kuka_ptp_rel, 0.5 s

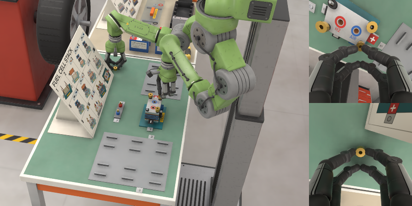R joints 6 5 23 73 136 125 115, 508 -242 15, 1 1 -100, 97 26 1, 15, tips 18 -15 147, 18 16 147, -18 6 143, -18 -8 144. L joints -51 -55 69 93 128 137 -64, 231 11 99, 1 0 -100, 45 -89 0, 5, tips 20 9 144, 18 -13 144, -18 -5 144, -18 5 144. Torso joints 820. Base. Camera 118 1385 1296, 8 -73 -67, -99 -16 5

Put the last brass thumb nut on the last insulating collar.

R: PTP_REL {A1 0.03, A2 -0.16, A3 0.40, A4 0.18, A5 -0.41, A6 0.69, A7 -0.45}
R: GRIP(0.0)
L: PTP_REL {A1 0.66, A2 -1.10, A3 1.27, A4 -0.07, A5 -0.36, A6 0.76, A7 -12.46}
L: GRIP(0.0)
SET_torso({t1 -2.6})
